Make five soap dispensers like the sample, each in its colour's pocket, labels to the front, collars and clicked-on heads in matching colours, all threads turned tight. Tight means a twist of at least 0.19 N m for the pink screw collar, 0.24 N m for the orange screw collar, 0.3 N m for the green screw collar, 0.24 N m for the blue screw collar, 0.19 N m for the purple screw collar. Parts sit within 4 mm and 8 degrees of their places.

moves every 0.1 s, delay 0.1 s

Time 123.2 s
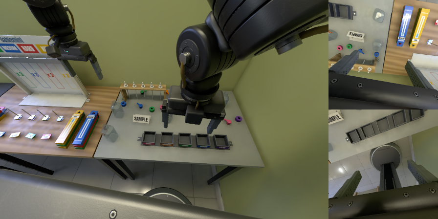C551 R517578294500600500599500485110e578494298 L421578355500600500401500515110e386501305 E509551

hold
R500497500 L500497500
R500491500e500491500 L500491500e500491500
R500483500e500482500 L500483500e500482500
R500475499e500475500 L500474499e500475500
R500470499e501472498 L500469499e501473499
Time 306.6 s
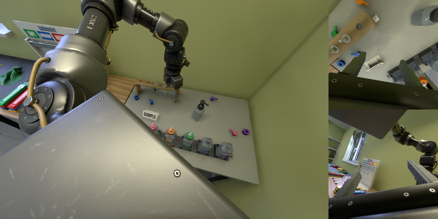C557 R485611281447450568583453530110e532641171 L510630366500600499552499415079e458531372 E543556

L477501548501437501500
L478501548500437500500
L478501547500438500500
L477502547500437500500
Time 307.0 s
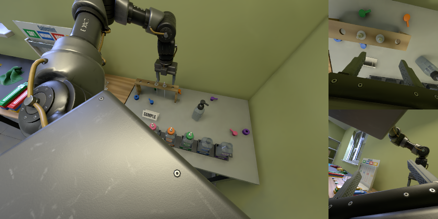C557 R485610281447450568583453530110e532641171 L501631385500600499598500480079e449535372 E543556

L477501547501437501500e492507500
L478503546501438501500
L479506546501440501500
L480513542500444500500
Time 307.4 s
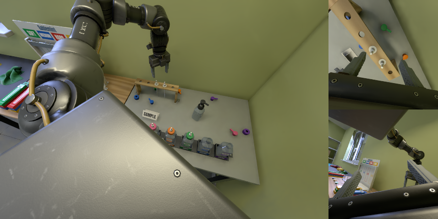C557 R485610281447450568583453529110e532641171 L493631402500600500581500558079e445538372 E543556

L483521536501453500500
L486528528501462500500
L491535519501474500500
L495542512500484500500
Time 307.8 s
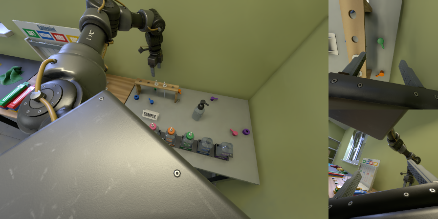C557 R485610281447450568583453530110e532641171 L487640415500600500535500594079e448546373 E543556

L498552506500493500500
L500560502e520536499
L499553500
L500536500501500500500
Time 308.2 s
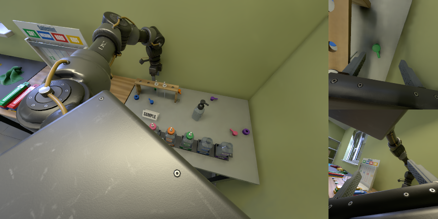C557 R485610281447450568583453530110e532641171 L485660417500600499525501597079e454558373 E543556

L500518500
hold
hold
hold
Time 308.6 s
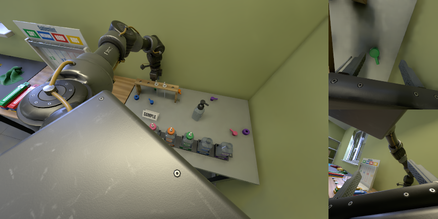C557 R485610281447450568583453530110e532641171 L485667418500600500525500597079e457565373 E543556

hold
L500506499
L500513499
L500520499
L500523500
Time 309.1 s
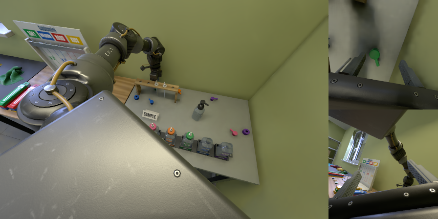C557 R485610281447450568583453530110e532641171 L485670417500600500525500597079e458566372 E543556

L500520500
L500514499500500500460
L500506499500500500460
L499502500500500500460
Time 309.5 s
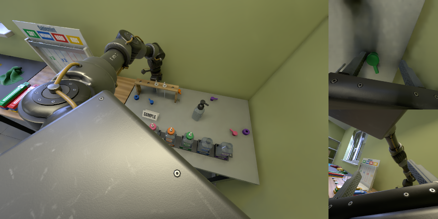C557 R485610281447450568583453530110e532641171 L485676417500600500525500597079e461572371 E543556

L500500500500500500460
L500500500500500500460
L500500500500500500467
hold
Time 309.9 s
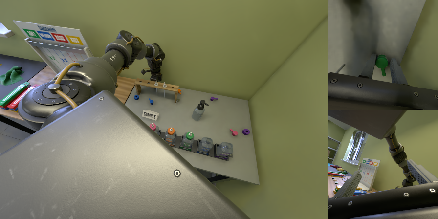C557 R485610281447450568583453530110e532641171 L485677417500600500525500597027e462572371 E543556

hold
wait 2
L500489500
L500475500
L501455499
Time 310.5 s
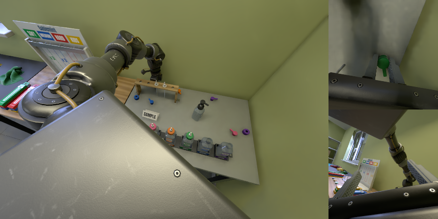C557 R485610281447450568583453530110e532641171 L485676417500600500525500597025e461572371 E543556

L502441497500501500500
L504436492500504500500e476453504
L505439486500509500500
L508449478500513500500
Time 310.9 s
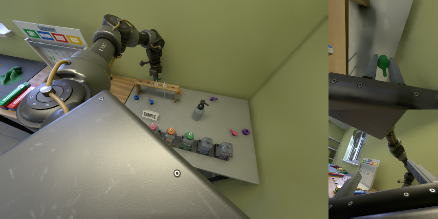C557 R485610281447450568583453530110e532641171 L486657416500600500527500596025e453557373 E543556

L511457473500516500500
L514464466499521501500
L518469459499526501500
L522473450499531500500
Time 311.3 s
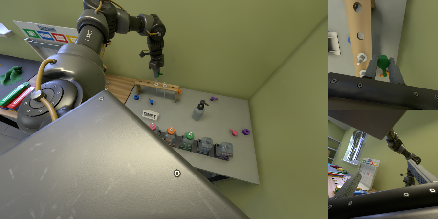C557 R485610281447450568583453530110e532641171 L490639407500600501545499589025e445545373 E543556

L525478442499535500500e498481498
L526483435499539500500
L528489432499541500500
L529493430499542500500
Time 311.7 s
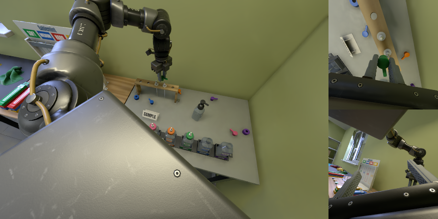C557 R485610281447450568583453530110e532641171 L498630387500600501579499561025e444538372 E543556

L530496430499543500500
L530497430499543500500e542491500
L530498429499543500500
L530497428499543500500
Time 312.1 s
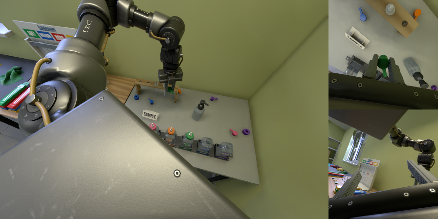C557 R485610281447450568583453530110e532641171 L509628361500600501599500511025e454536372 E543556

L530498428499543500500
L530498429499543500500e570492485
L530498430500543500500e575493479
L529497431500543500500e576494472
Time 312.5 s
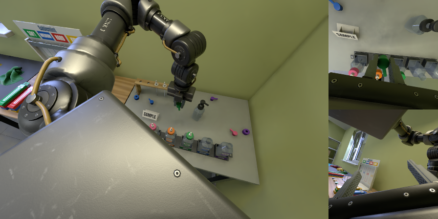C557 R485610281447450568583453529110e532641171 L520627335500600500590500457025e477533370 E543556

L527497434499540500500e570497468
L521498446499532500500e555498471
L514498463499521500500
L507499481500511500500
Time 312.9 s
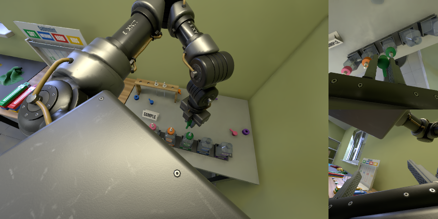C557 R485611281447449568583453529110e531641171 L530626311500600500557500418025e503531359 E543556

hold
hold
hold
hold
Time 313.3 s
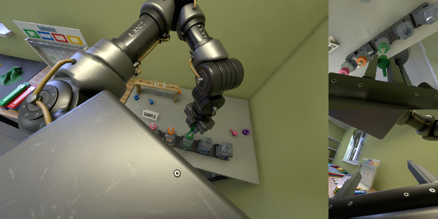C557 R485610281447450568583453530110e532641171 L532626306500600500549500413025e509531355 E543556

L500508500
L500517501
L500524501
L500524501
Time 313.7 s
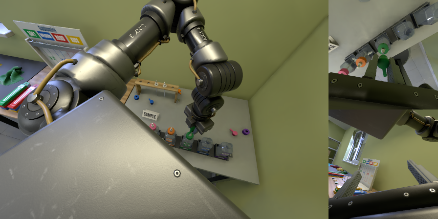C557 R485610281447450568583453529110e532641171 L532629306500600500549500413025e509534356 E543556

L500519500
L500513500
hold
hold
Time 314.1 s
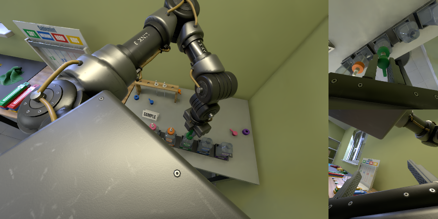C557 R485610281447450568583453530110e532641171 L532636306500600500549500413025e511541356 E543556

L500502500
hold
hold
L500505500500498500500
L500508500500496500500
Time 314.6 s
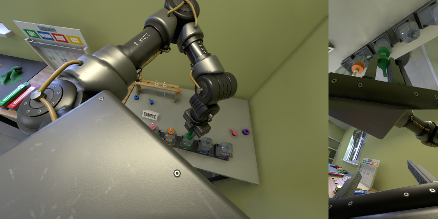C557 R485610281447450568583453530110e532641171 L532636306500600500549500413025e511541356 E543556

L500510500499494500500
L500511500499492500500
L500512500499489500500
L500512500500487500500
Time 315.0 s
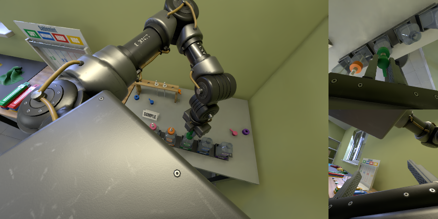C556 R485611282447450568583453529110e532641171 L532637306501600500556500417025e511542357 E543556

L500513500500485501500
L500513500499485501500
L500513500499485500500
L500513500499485500500
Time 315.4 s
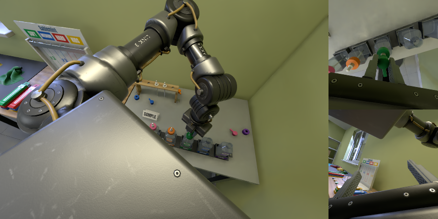C556 R485611282447450568583453529110e532641172 L532637307500600501570500428025e511542357 E543556

L500512500499486500500e501508500
L500511500499488501500
L500511500
hold
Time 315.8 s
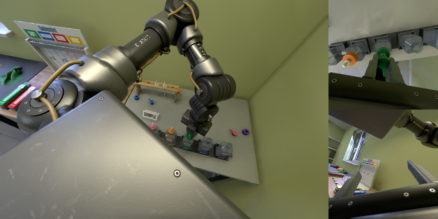C556 R485611282447450568583453529110e532641172 L532638306500600500580500440025e511543357 E543556

hold
L500511500500510500500
L500512501500521500500
L500512501499527500500
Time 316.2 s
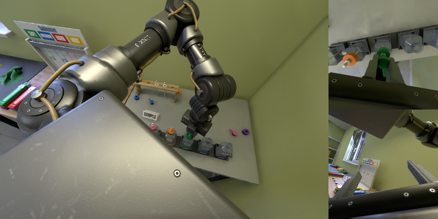C556 R485611281447450568583453529110e532641171 L532638306500600501577500436025e511543356 E543556

L500512501499523500500
L500512500499506500500
L500511500500489500500
L500511500500477501500
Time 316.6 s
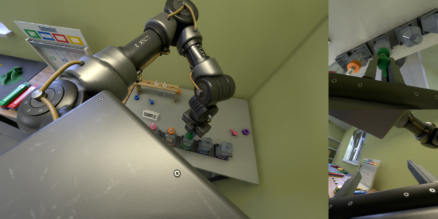C556 R485611282447450568583453529110e532641172 L532639306501600500562500422025e511543357 E543556

L500511501499474501500
L499511501499481501500
L499511501499490500500
hold
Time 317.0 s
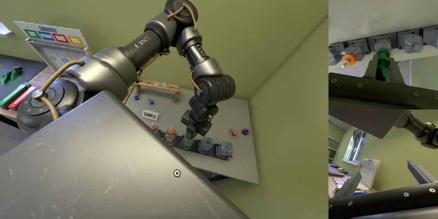C556 R485611282447450568583453529110e532641172 L532638306501600500580500440025e511544357 E543556

hold
L500506501500499501500
L499502501500499501517
L499501501e502497498
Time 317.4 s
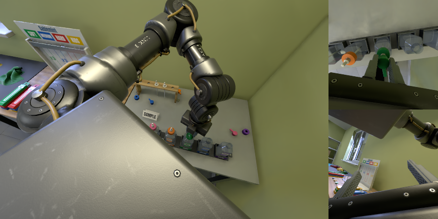C556 R485611281447450568583453529110e532641171 L532638306501600500581500441025e510544357 E543556

L499501501
hold
hold
hold
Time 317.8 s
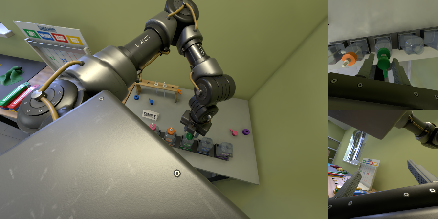C557 R485610281447450568583453530110e532641171 L532638306500600500581500442042e511543356 E543556

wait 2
L500491500
L500480500
L500467503
L497462506500501500490
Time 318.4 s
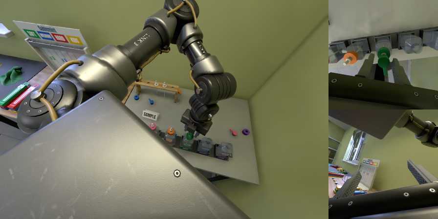C557 R485610281447450568583453530110e532641171 L532634306500600500581500442042e509537356 E543556

L494463515500503500500
L490469526500504500500
L486481540500505500500
L482491550500507500500e445493524
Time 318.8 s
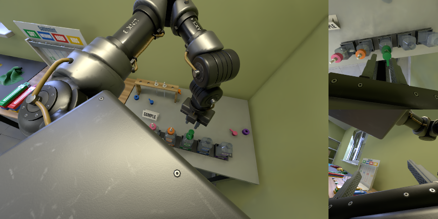C557 R485610281447450568583453529110e532641171 L530622311500600500580500439032e502528359 E543556

L478502560500508501500e439503525
L477509564500509500500e437510522
L476514567500509500500e439515518
L476516567500510500500
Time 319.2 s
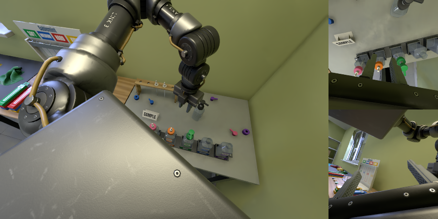C557 R485610281447450568583453530110e532641171 L522621332500600500573500432032e479528368 E543556

L475516568500510500500
L475517568501510500500
L475516568501510500500
L476516568501510500500e472509501
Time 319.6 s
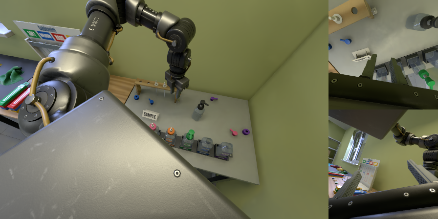C557 R485610281447450568583453530110e532641171 L513627357500600499564499423032e459534372 E543556

L477516567501509500500
L478515563501509500500
L483512549501507500500
L489508534501505500500
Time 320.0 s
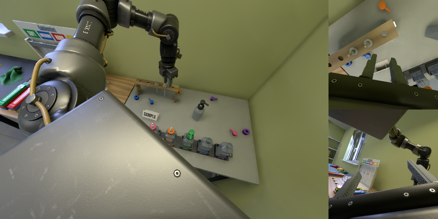C557 R485610281447450568583453530110e532641171 L504632382500600499555499416032e450538373 E543556

L496504517
hold
hold
hold
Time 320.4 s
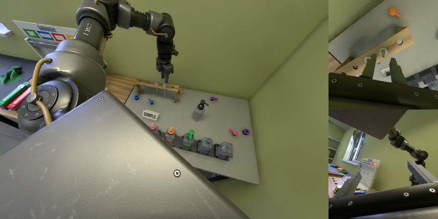C557 R485610281447450568583453530110e532641171 L501635391500600500551500414032e449539373 E543556

hold
L500506500
L500513499
L500522499
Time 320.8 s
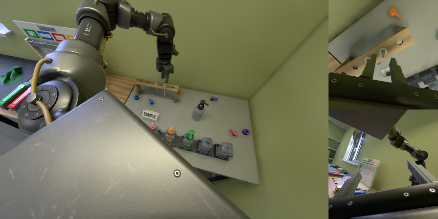C557 R485610281447450568583453530110e532641171 L501635391500600500551500414032e449540373 E543556

L500526499
L500523500
L500516500500501500477
L500508500
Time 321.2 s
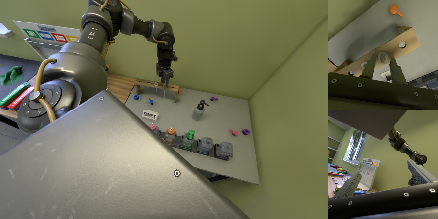C557 R485610281447450568583453530110e532641171 L501644391500600500551500414032e451545373 E543556

hold
hold
hold
hold
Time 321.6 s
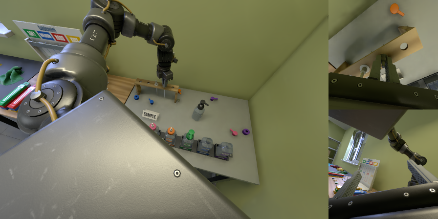C557 R485610281447450568583453530110e532641171 L501646391500600500550500414012e451546373 E543556

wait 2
L500489500
L500475500
L501452500e492471497
L500436499e491463495
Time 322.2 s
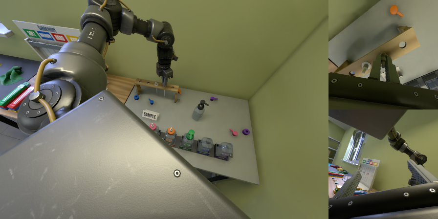C557 R485610281447450568583453530110e532641171 L501640391500600500550500414012e450544373 E543556

L501426499e491459493
L501428498e494458491
L504439493e499459490
L508450487e502463490
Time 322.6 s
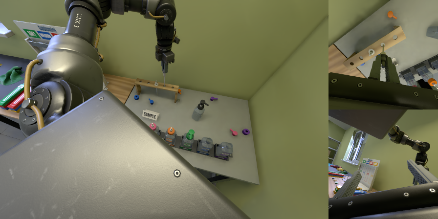C557 R485610281447450568583453530110e532641171 L501614391501600500550500414012e446530371 E543556

L515464475e508469491
L521474465e513474492
L528486453e519482495
L534495443e526489497
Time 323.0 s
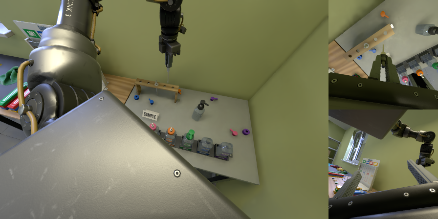C557 R485610281447450568583453530110e532641171 L507601381500600501550500414012e449517367 E543556

L538504436e536494498
L540509433e544496497
L541511431e551497495
L541511431e558498491
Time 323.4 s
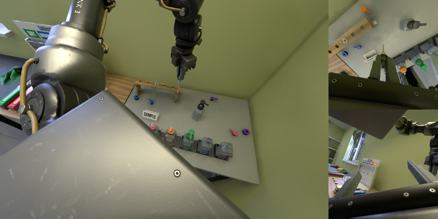C557 R485610281447450568583453530110e532641171 L521603357500600501550501414012e461514366 E543556

L541511430e563500486
L541512431e566502481
L541511432e567503476
L541511431e568504470
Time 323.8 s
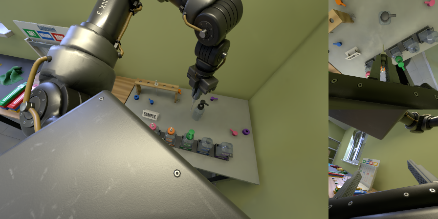C557 R485610281447450568583453529110e532641171 L536607331500600501550501414012e485513361 E543556

L540511432e567505464
L538511435
L530508449
L521505464
